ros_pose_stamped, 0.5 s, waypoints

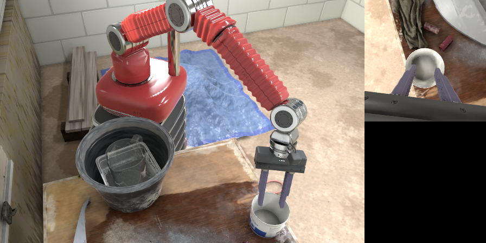R 414 664 108, 33 8 -94, 26 -97 0, 50. Camera 987 608 917, -67 -26 -69, -37 93 1
pose: {position: {x: 0.4139, y: 0.6638, z: 0.1076}, orientation: {x: -0.977, y: -0.128, z: -0.172, w: 0.021}}
gripper: {position: 0.0498}

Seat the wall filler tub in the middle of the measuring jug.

pose: {position: {x: 0.4298, y: 0.6691, z: 0.0573}, orientation: {x: -0.976, y: -0.130, z: -0.172, w: 0.021}}
